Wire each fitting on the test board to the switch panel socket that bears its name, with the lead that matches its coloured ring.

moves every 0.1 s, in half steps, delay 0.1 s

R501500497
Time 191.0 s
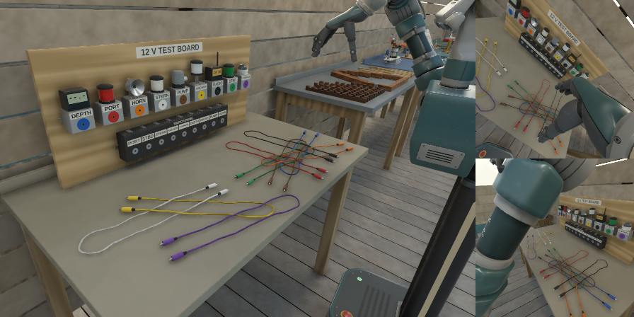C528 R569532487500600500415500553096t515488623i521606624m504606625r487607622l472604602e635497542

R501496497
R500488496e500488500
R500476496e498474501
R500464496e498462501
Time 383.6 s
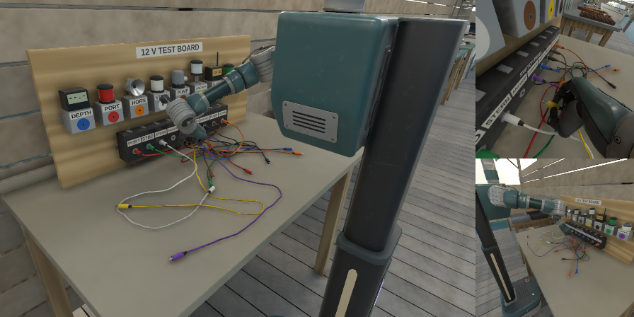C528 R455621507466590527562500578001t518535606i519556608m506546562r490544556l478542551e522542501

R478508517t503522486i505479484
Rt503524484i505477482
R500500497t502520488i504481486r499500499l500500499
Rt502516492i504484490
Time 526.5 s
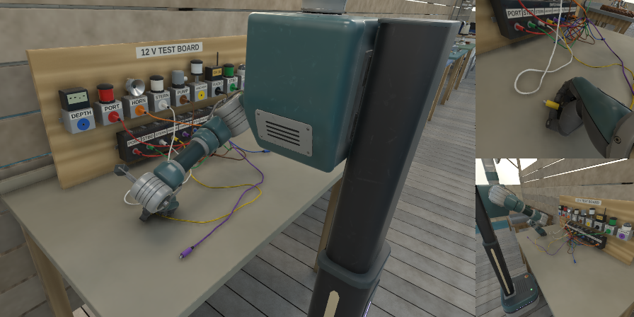C528 R441640427459589517538500592007t518531606i518561608m506543574r490540566l479539560e498571454

Ri500495500
Rt500503500i500498500
Rt500502498i500497498r500500499l500500499
Rt501506496i502494496m500500497r500500497l500500497
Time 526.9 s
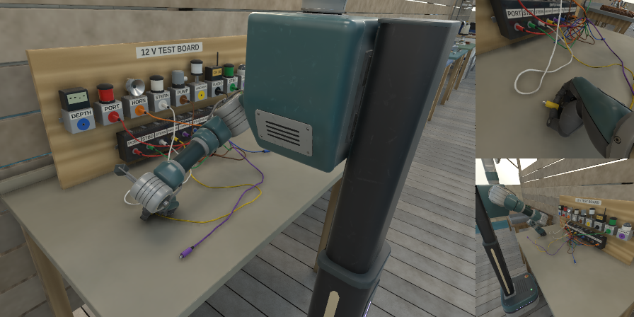C528 R441640427459589517538500592003t518533607i518557608m506543574r490540566l479539560e498571454

Rt501508496i502492495l501500497
Rt501504499i501496498m500500497r500500497
Rt500502499m500500497r500500497l501501498
Rm500500497l500500498e509512498
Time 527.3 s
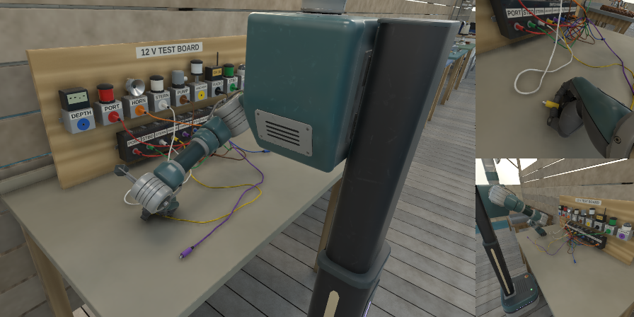C528 R441640427459589517538500592001t518534606i519557607m506543571r490540563l479539557e498571454

Rm500500497r500500497l500500498
Rm500500497r500500497l500500498e510514497
Rm500500497l500501498
Rm500500497r500501497l500501498
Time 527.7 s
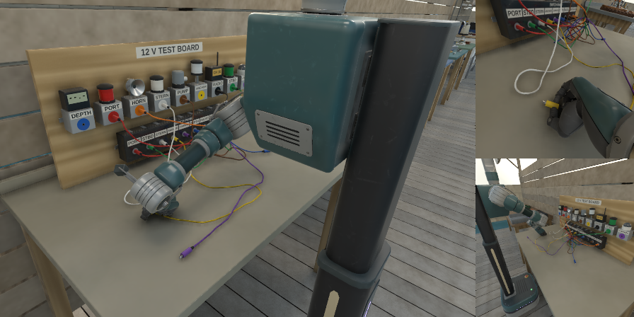C528 R441640427459589517538500592001t518534606i519557607m506544568r490540560l479540555e500573454

Rm500500497l500501498
Rm500501498
Rt500503498i500495497r499501499l500501499
R502494499t500508496i501491495m500501501r499502500
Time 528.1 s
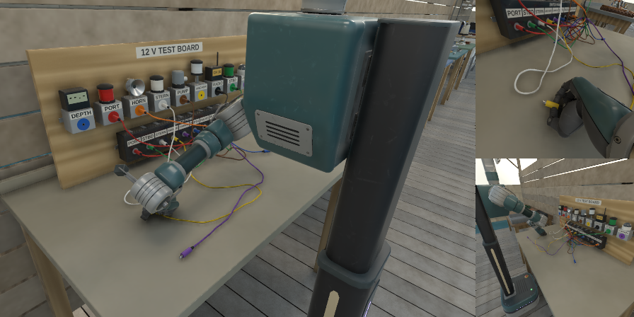C528 R441640427459589517538500592001t518534606i519557607m506544563r491541557l478541552e500574454

R502484499t501512493i502487492m500500501
R500464497m500501500r500501500
R502444499498502501500t502514493i503485492m500500499e480460522
R505420506496504501500r500500499e470428541
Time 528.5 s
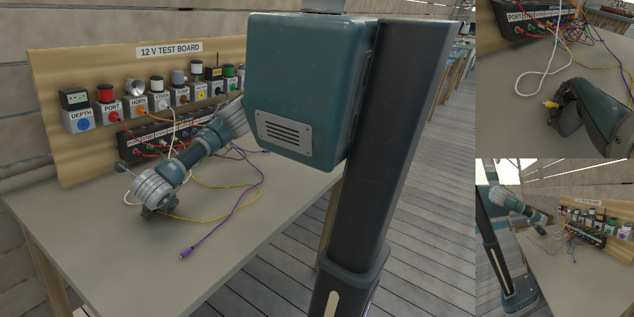C528 R441637427459589517538500592001t518535606i521556607m506545564r490543557l478542551e500572455

R510404518491504502500t502516492i501485491e471406556
R523410543488506502500t503519489i504482488e492400575
R537428568487506503500t504522486i505480485e514394588
R548448588487508503500t504525483i505477482e536396592
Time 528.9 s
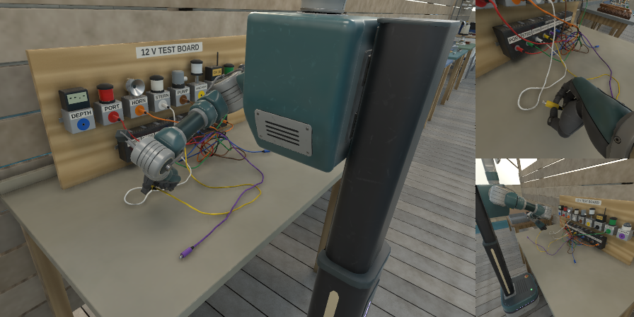C528 R443619431458590514541505591001t518535606i519556608m507545563r490543556l478542551e495555466

R552460595487508503500t504527480i506476479e554402588
R553466597488508502500t504527481i506476480r500501499e574418584
R552468595488506502500t503524484i505478483m500501499e589434577
R552468595487506503500t502520488i504480486m500501498r500501498l500501499
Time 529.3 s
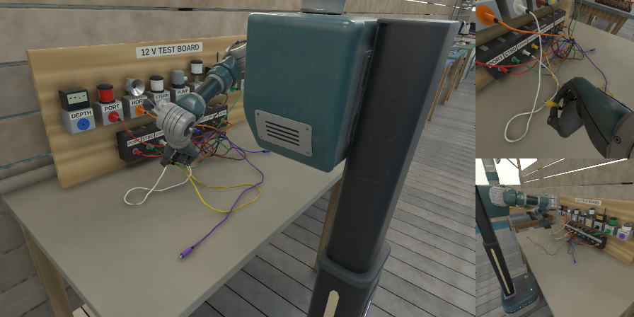C528 R453610451456589508546515588000t518535606i519556608m507545563r490543556l478542551e506535485

R552468595488508505500t502516491i504484490
R552466595488508505500t502514492i503486491
R549466595490506503500m500500501r499500500
R549466595490506503500e630482529
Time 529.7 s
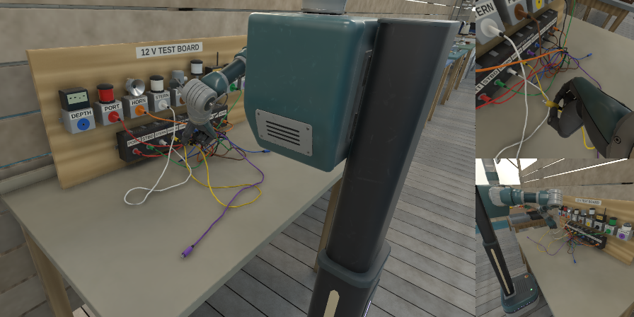C528 R464603472454589501549524583001t518535606i519556608m507546561r490544555l478543550e529526499

R550466594488506505500e628482518
R553468594488506505500
R552466595490506506500
R550466594490506506500
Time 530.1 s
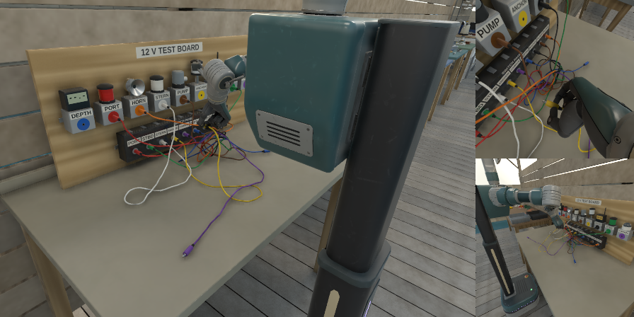C528 R474596492451587496552533579001t518535606i519556608m506546562r489544555l478543550e556521503

R550468594490506506500
R547468596490506506500
R539470598490508506500
R512478600491508505500e515492496
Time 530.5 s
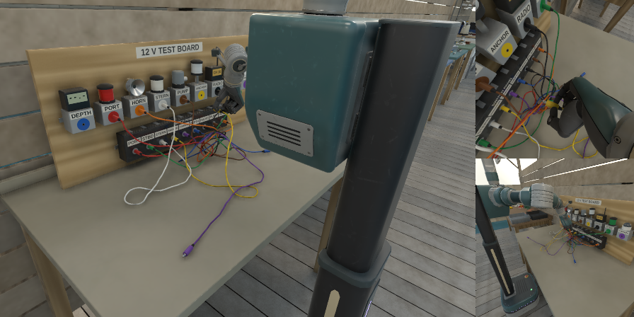C528 R484590513447584491554542573001t518535606i519556608m506546562r489544555l478543550e576519501

R481488598491506505500e474490506
R453498584493504504500t502516491i504485490r500500501l500499501
R442504565497502503500t502519489i504482487
R448504544t503522486i505480484
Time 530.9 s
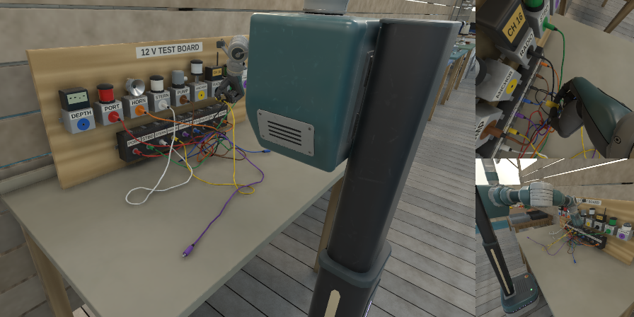C528 R482587533443581487555549567001t518535606i519556608m506546562r489543555l478543550e573518502

R464504528t503524484i506477482l501500500
R482500513
R494500502t502520488i504480486m500500499r500501498l501501499
Rt502516491i504484489
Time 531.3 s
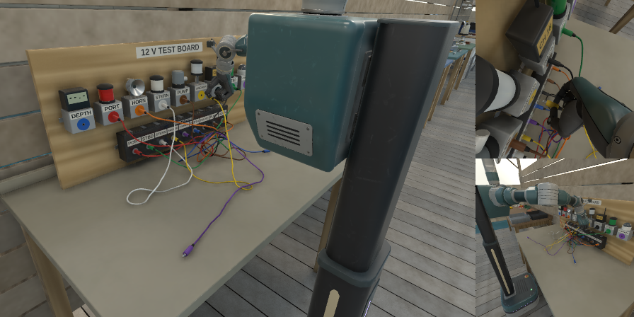C528 R473588541443581487555549567001t518535606i519556608m506546562r489543556l478542551e563519503

Rt501514493i503486491r500500499
R500498497498500501500l500499500
hold
R499498498
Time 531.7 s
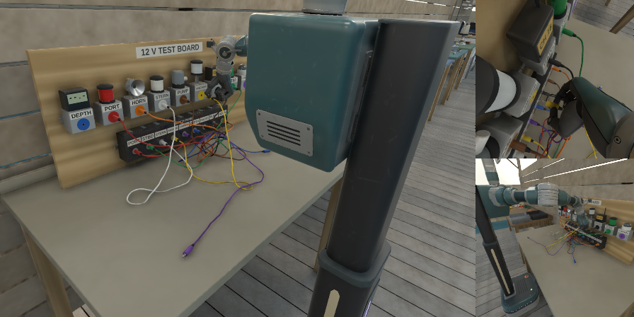C528 R473588541443581487555550567001t518535606i519556608m507546561r490544555l478543550e563519503

R494500500t502514492m500499501r500500501l501500501
R488502502499502498500
R485502507497502497500
R485500507
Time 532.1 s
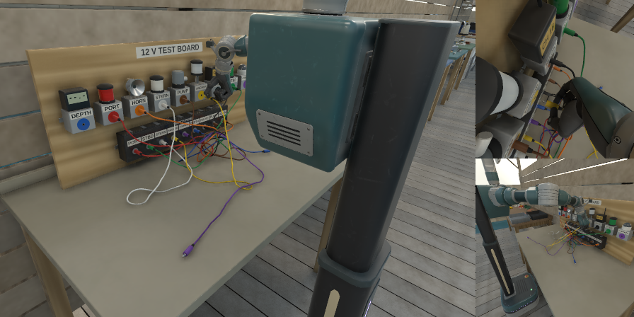C528 R472589541443581486555550566001t518534606i519556608m507545562r490543556l478542551e562519503

R488498505
R493498504500500500500
R494498502
R494498502
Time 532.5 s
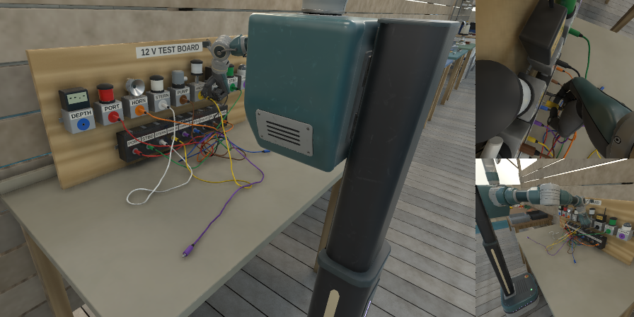C528 R469589543444581486556550566001t518534606i519556608m507545562r490544556l478542551e558519503

R496498501
R497498500
R497496500503504503500t502516491i503485489
R497496500503506503500
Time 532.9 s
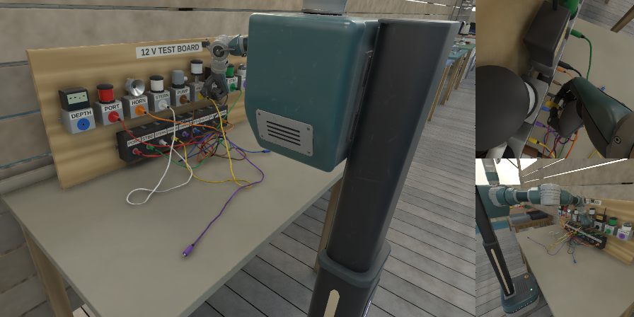C528 R468589544444581486556550566001t518535606i519556608m507545562r490544556l478542551e557519503

R497496500503506503500t503519489i504482487
R496496501503504503500t503522486i504479484
Rt504525484i505477482
Rt505527481i506475479
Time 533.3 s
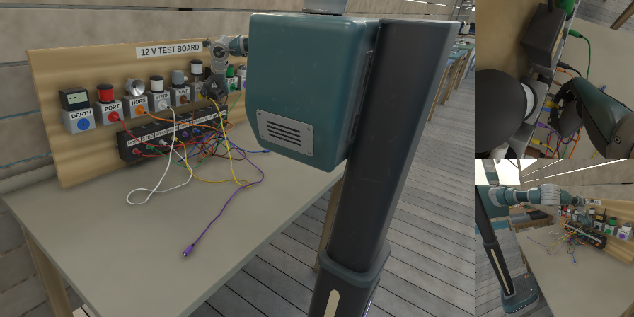C528 R468589545441580489558551564000t517535606i519556608m507545562r490544556l478542551e557519503

Rt505529478i507474476
hold
R500496500
R498496501
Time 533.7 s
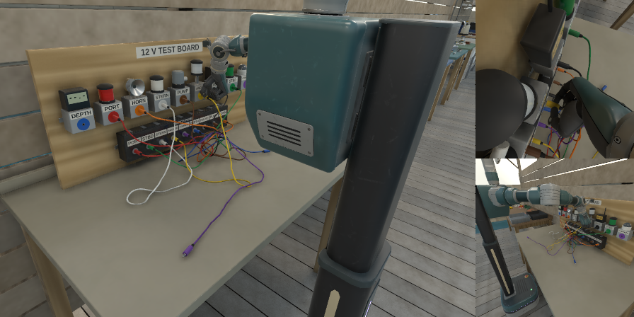C528 R468589545441580490557551564000t517536606i519556608m507545562r490544556l478542551e557520503

R495494504
R491494505
R488494505
R488492505
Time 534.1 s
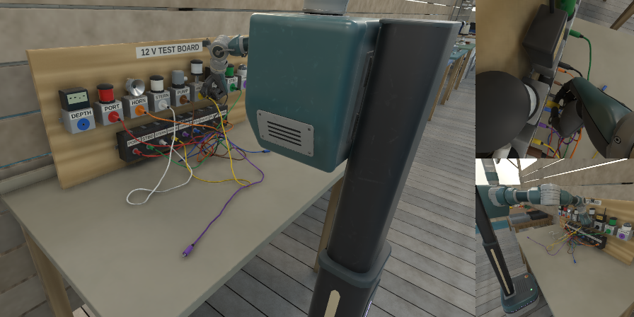C528 R467588545441580490558551564000t516536606i518557608m507545562r490544556l478542551e556520503

R485492504
R484492506
R482492507
R487492503
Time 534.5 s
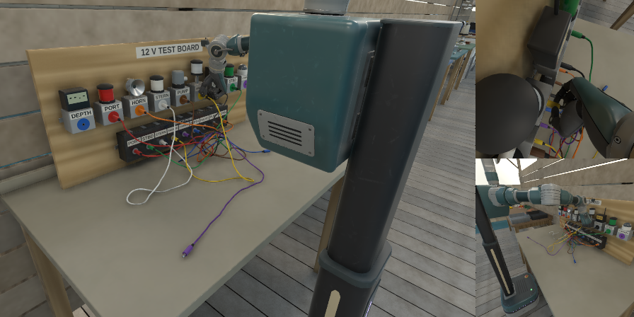C528 R466588546441580490558551564000t516537605i518557608m507545562r490544556l478542551e554520503

Rt507526480i508471475
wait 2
R490494503
R496494501
R500496500
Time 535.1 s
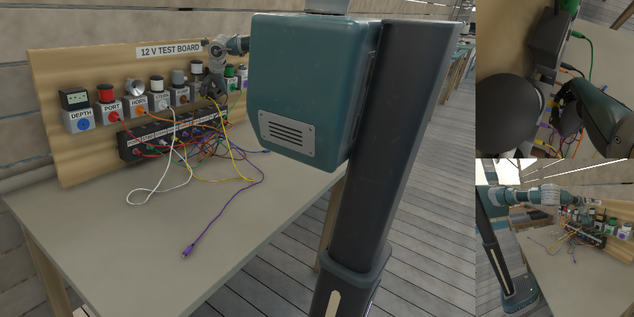C528 R466588546441580490558551564000t516537605i518558608m507545562r490544556l478542551e554520503

R506498498
R506498498
hold
R503496497
